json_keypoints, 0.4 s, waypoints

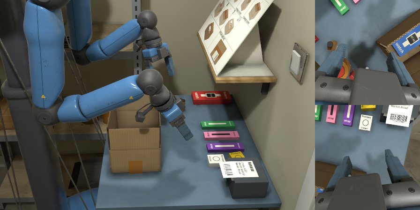R 429 -194 196, 47 17 -87, 35 -94 0, 70. L 380 100 235, 26 -23 -94, -74 -67 -4, 87. Base. Camera 311 -1073 834, 4 85 -53, 100 -4 1
{"right": {"points": [372.8, -214.6, 299.6, 413.8, -151.6, 195.7, 444.9, -236.2, 195.8]}, "left": {"points": [348.7, 127.8, 347.7, 340.1, 64.0, 233.2, 419.4, 135.9, 237.3]}, "base": [0.0, 0.0, 0.000]}

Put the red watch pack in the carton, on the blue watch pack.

{"right": {"points": [372.9, -214.4, 299.6, 413.9, -151.5, 195.6, 445.0, -236.1, 195.8]}, "left": {"points": [440.5, 210.3, 277.9, 458.5, 146.6, 164.3, 511.1, 239.7, 171.0]}, "base": [0.0, 0.1, 0.000]}
